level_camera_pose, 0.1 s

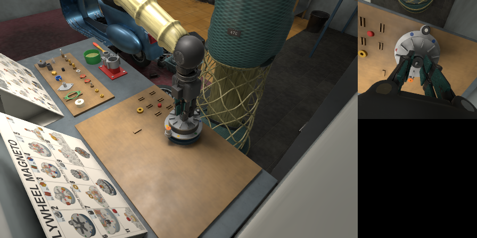R 37 533 522, 0 100 0, 67 0 -74, 25. Base. Camera 655, 2 74 67, 100 -3 0
R509633381500600500567500426025 B500500500

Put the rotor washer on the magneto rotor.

R509634381500600500567500426021
